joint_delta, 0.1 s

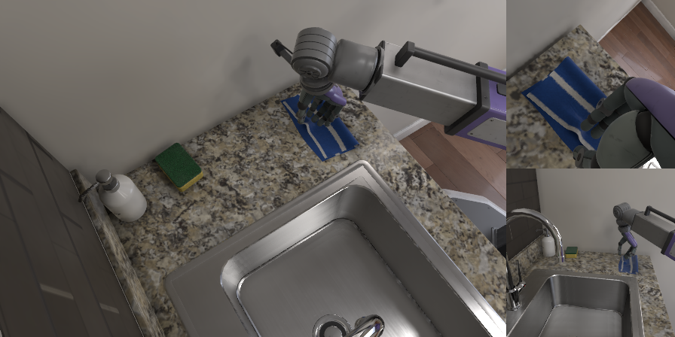R joints -2 104 148 -11 -112 128, 657 -8 970, 25 30 -92, -59 -71 -39, 18, tips 15 31 122, 21 64 123, 4 65 123, -13 65 119, -28 67 108. Torso joints 552. Camera 634 484 1709, 13 -42 -90, -97 -23 -4

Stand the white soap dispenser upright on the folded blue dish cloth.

R505521499521501500507t500495500i500505500m500505500r500505500l500505500
